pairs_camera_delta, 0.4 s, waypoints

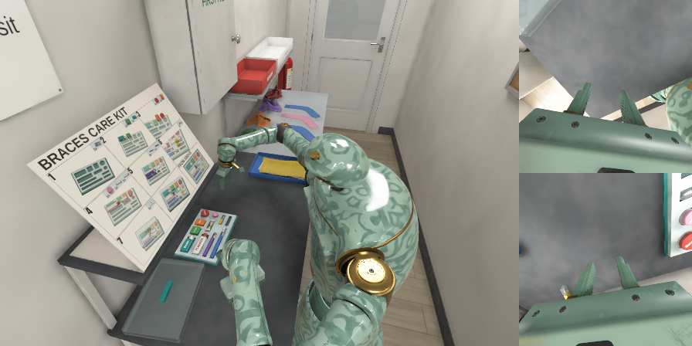R -162 51 1294, -12 76 64, -39 56 -73, 38. L -42 362 788, 1 79 62, 85 -34 41, 50. Base. Camera 887, 0 -80 -60

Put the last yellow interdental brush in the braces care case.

R: position x=-13 y=-50 z=+66 rotation rx=+4.3 ry=-2.6 rz=+10.3 grip=-4 | L: position x=+0 y=+0 z=+0 | base forward=+0 left=+0 turn_left=+0.0
